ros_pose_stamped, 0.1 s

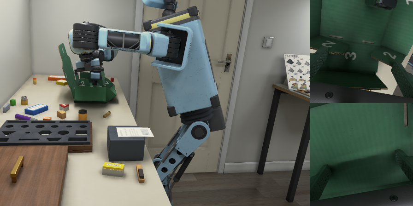R 462 -10 15, 0 0 -100, 36 -93 0, 110. L 421 139 100, -18 -8 -98, -91 -36 19, 110. Base. Camera -108 1436 434, 15 -95 -28, -98 -18 9
right_pose: {position: {x: 0.4624, y: -0.0102, z: 0.0147}, orientation: {x: -0.983, y: -0.182, z: -0.001, w: 0.000}}
right_gripper: {position: 0.1098}
left_pose: {position: {x: 0.4214, y: 0.1389, z: 0.1005}, orientation: {x: 0.822, y: -0.561, z: -0.052, w: 0.082}}
left_gripper: {position: 0.1100}
base: {forward: 0.0000, left: 0.0000, turn_left: 0.000}

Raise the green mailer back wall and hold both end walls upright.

right_pose: {position: {x: 0.4615, y: -0.0106, z: -0.0023}, orientation: {x: -0.983, y: -0.184, z: 0.003, w: 0.001}}
right_gripper: {position: 0.1100}
left_pose: {position: {x: 0.4069, y: 0.1331, z: 0.0936}, orientation: {x: 0.819, y: -0.559, z: -0.069, w: 0.106}}
base: {forward: 0.0000, left: -0.0001, turn_left: 0.000}
